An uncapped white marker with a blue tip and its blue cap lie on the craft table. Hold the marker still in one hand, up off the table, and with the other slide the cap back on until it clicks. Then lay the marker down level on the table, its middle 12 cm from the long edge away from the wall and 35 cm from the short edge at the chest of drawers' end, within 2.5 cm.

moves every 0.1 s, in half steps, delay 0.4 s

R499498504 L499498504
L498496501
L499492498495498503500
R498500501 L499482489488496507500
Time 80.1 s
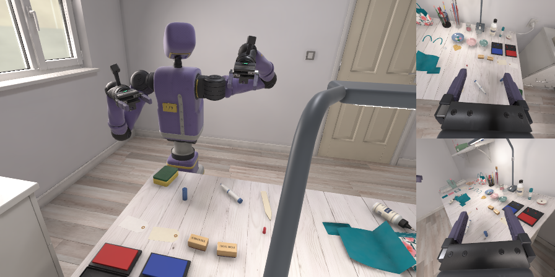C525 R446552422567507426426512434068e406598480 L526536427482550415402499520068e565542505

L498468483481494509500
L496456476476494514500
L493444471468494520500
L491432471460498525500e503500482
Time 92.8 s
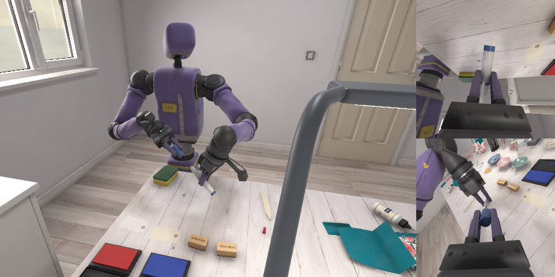C525 R478587412569534436428537441017e406595474 L498608400469593519447499415016e535572442

R529526485
R529526485 L499498504
R522520487
R517514492
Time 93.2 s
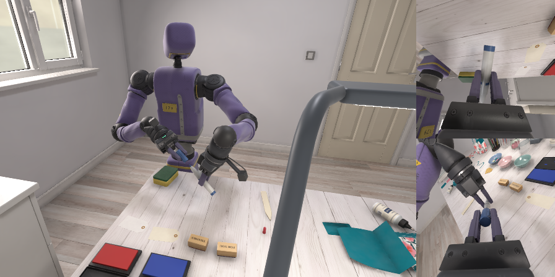C525 R482591409570532436429539441017e409597475 L498608400469593519447499415016e535572442

R512510495
R509510496
R509508498
R509508496
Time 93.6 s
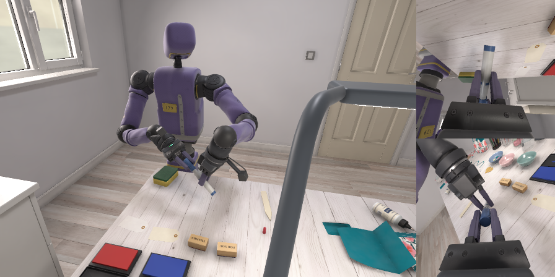C525 R488596406570531436429539441017e415598473 L498608400469593519447499415016e535572442

R509506498
R506504500 L492494506
R501500502
R497496505
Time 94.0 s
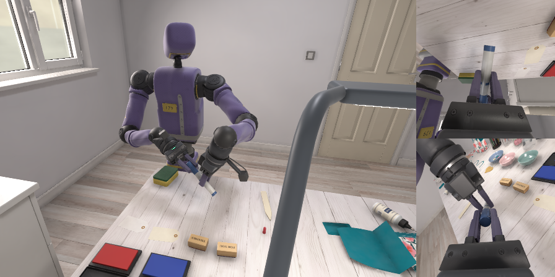C525 R490598405570531436429539441017e417598473 L498608400470594518447500415016e535572442

R494494507
R494492507
hold
hold
R497496505
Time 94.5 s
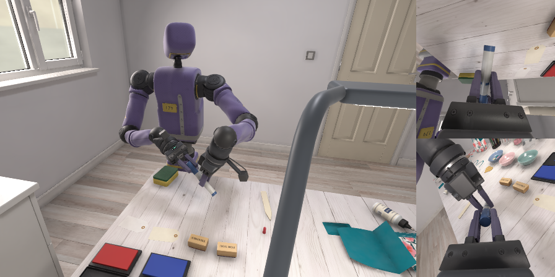C525 R490598405570532436429538441017e417598473 L498608400470594518447500415016e535572442

hold
R497496505499498498527
hold
R497496505500500500500
R499498504500500500500
R497496505 L501500504499500498500
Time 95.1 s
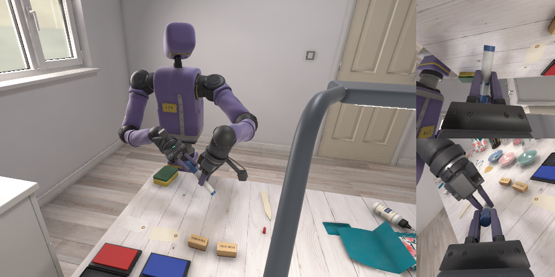C525 R489597405570532436429538441017e417598473 L497608400470593519447500415016e535572442

R480484513 L517504505494502492500
R460470525501500502500 L535512507490506485500
R449470530507502512500e455482496 L552520516485510479500
R445476529515506523500e458474485 L560526524480512474500
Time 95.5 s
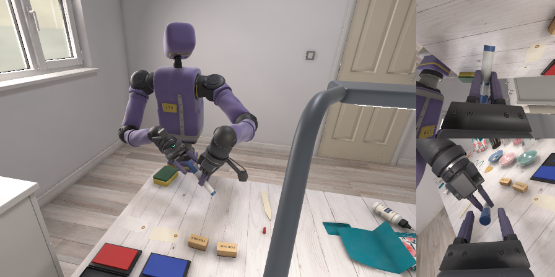C525 R489597405570532436429538441044e417598473 L498608400469593519447499415016e535572442

R443484528519506528500 L563530529479514472500
R443490526521506528500 L560532530479514472500
R442494524521508528500 L556534529479512472500
R440496523519508528500 L554538529479512472500
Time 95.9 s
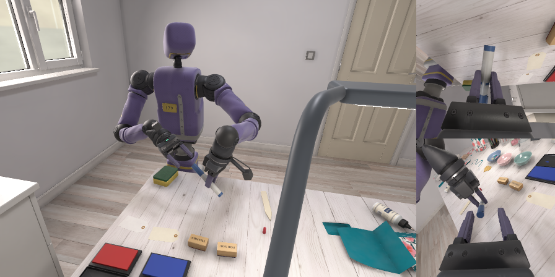C525 R482593409568536436427537442044e410597474 L505611401479597513443499418016e540572446

R447498521516506525500 L551542528479512472500
R459500516513504520500 L545544526480512474500
R477500510509502513500 L532540521486510482500
R490500506 L521536516492504490500
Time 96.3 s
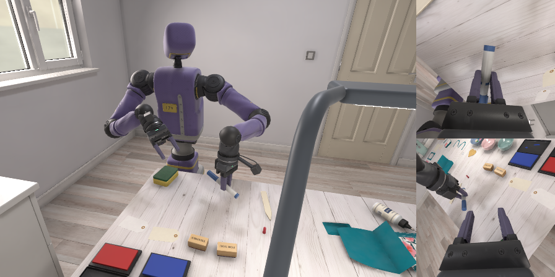C525 R469590415555558440417529452044e403590471 L518618407501600497435498424016e551571455

L510526509
L503516505498500499500
L499506504
hold
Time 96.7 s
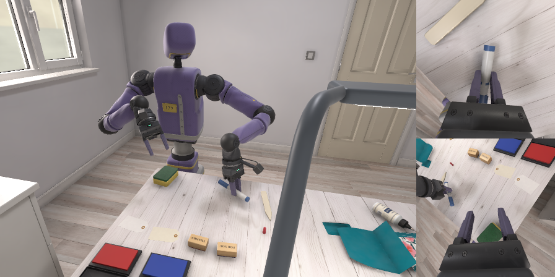C525 R461590418544571445412521457044e399586469 L528628412518597482428500430016e556570462

hold
L498498501500500500511
hold
hold
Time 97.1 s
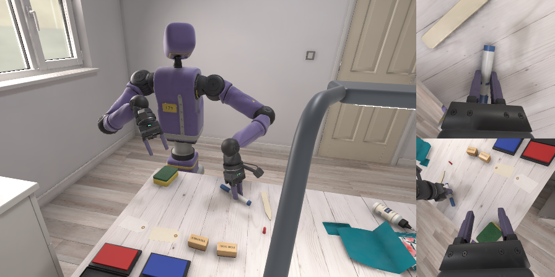C525 R461591418544571445412521457044e399586469 L530632413520596480428500431016e556571463

hold
L499496504
L499486504
L499470504500500500523
L499446504495500495500
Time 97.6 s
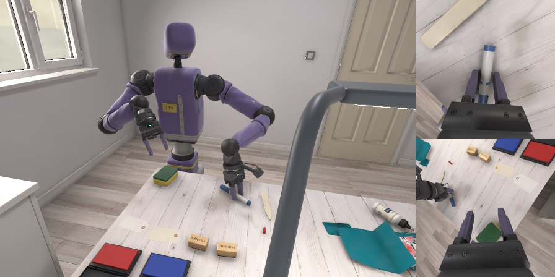C525 R461591418544571445412521457044e399586469 L529632413520596480428500431027e556571463

L498426506492500492500
L499416510489500489500
L499414512487500486500
L499426512489500489500
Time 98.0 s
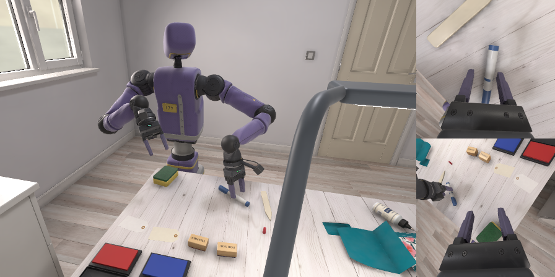C525 R461591418544571445412521457044e399586469 L529628413520596480428500431048e557570463

L497444512492500492500
L498468508495500495500
hold
hold
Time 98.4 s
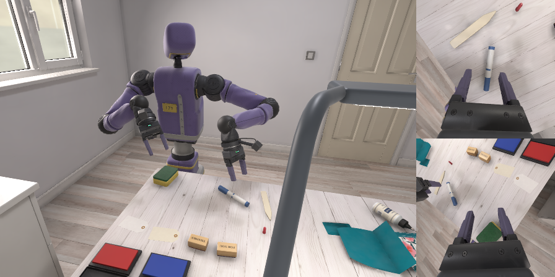C525 R461591418544571445412521457044e399586469 L529610415528592471428500431050e559563464

hold
hold
hold
hold
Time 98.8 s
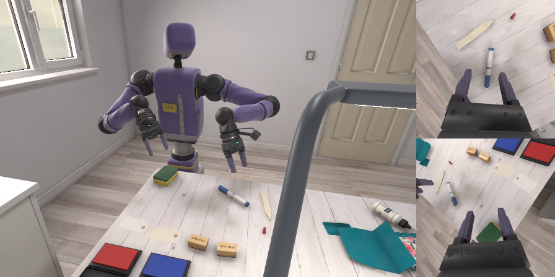C525 R461591418544571445412521457044e399586469 L529605416531590468428500431050e560561464

hold
hold
hold
hold
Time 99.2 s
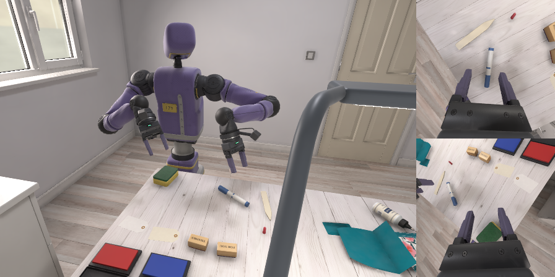C525 R461591418544571445412521457044e399586469 L529605416531590468428500431050e560561464

hold
hold
hold
hold
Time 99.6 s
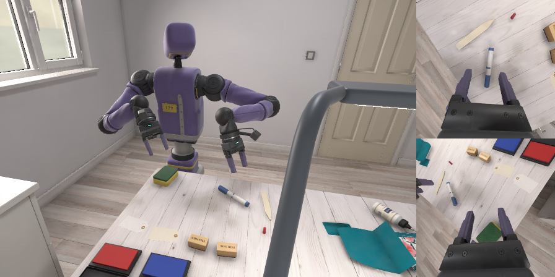C525 R461591418544571445412521457044e399586469 L529605416531590468428500431050e560561464

done
